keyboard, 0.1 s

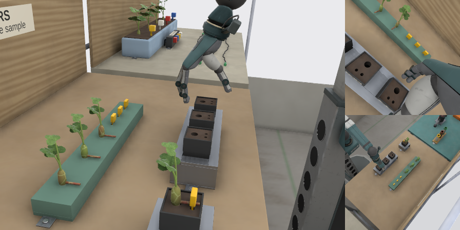R 98 263 725, 36 93 -6, -92 36 17, 91, tips 15 -5 124, 21 101 125, 4 102 125. Base. Camera 1199, 2 41 91, 100 -5 0

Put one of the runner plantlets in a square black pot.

> r3 x2
